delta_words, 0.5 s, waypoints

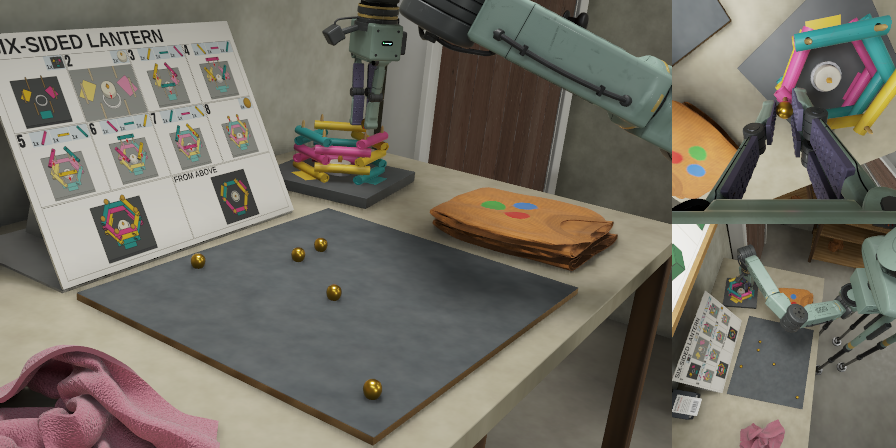R 75 282 1333, 0 100 0, -38 0 92, 15. Base. Camera 415, 3 33 94, 100 -8 0

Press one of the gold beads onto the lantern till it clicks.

R left 1 down 24 away 1 close 15
